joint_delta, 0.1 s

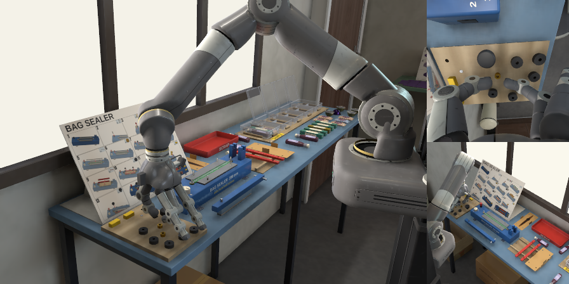R joints 10 50 34 99 -50 51 -127, 597 159 28, -2 1 -100, -92 40 3, 21, tips 0 -23 158, 30 125 157, 0 21 160, -30 125 157. Torso joints 770. Base. Camera 196 1032 595, 27 -90 -34, -96 -29 3

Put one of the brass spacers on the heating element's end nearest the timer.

R495510494499496489508501t500500500i500500500m500500500r500500500 B500500500
